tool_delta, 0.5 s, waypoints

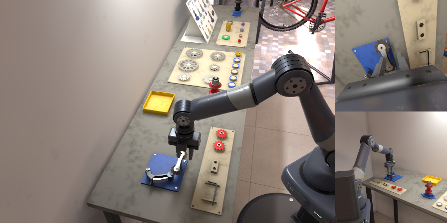R 29 837 665, 1 100 1, 96 -1 -29, 34. Base. Camera 929, -3 67 74, 100 4 0

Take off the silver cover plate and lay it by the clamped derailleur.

R490480502500500499500 B500500500
